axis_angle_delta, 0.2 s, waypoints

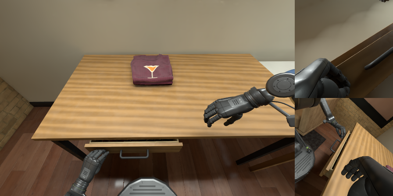R 345 -283 943, 1 0 -100, 0 100 0, 54, tips 15 12 125, 21 81 125, 4 81 126, -12 81 122, -28 83 109. L 296 217 710, 78 -33 -54, -49 22 -84, 0, tips 15 -42 124, 21 -51 126, 5 -49 124, -11 -45 119, -27 -51 109. Base. Head 0 46. Camera 105 1 1376, 66 0 -75, 0 -100 0

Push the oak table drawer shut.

right position: 0.1 0.0 0.0; rotation: -0.13 0.97 0.21 0.1; gripper: 5.4; thumb: 0.0 0.0 -0.1; index: 0.0 0.0 0.0; middle: -0.1 0.1 -0.1; ring: 0.0 0.0 0.0; little: 0.0 0.0 0.0
left position: 1.4 0.0 -0.2; rotation: -0.27 0.60 -0.76 0.7; thumb: 0.1 -0.4 -0.1; index: 0.0 0.3 -0.1; middle: -0.1 -0.1 0.1; ring: -0.1 -0.6 0.3; little: -0.1 -0.1 0.0
base: 0.0 0.0 0.0
